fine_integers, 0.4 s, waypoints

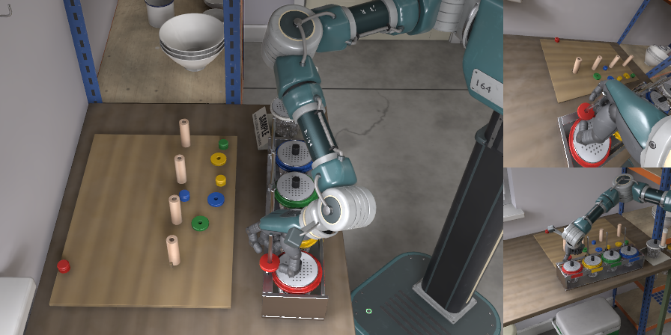R 586 -77 108, 26 6 -96, 10 -99 -3, 29, tips 16 16 107, 16 77 108, 6 43 74, -10 41 64, -21 39 58. Base. Camera 1025 391 1047, -44 -52 -73, -77 64 1
58597,-7686,10821,-30665,-1482,-4126,2878,1602,1632,10696,1592,7694,10820,635,4325,7361,-959,4089,6389,-2145,3881,5834,0,0,0

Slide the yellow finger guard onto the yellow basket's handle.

58503,-7852,22998,-30707,-1627,-4044,2896,1596,1627,10694,1574,7707,10821,636,4329,7398,-957,3984,6555,-2127,3894,5885,-4,0,1
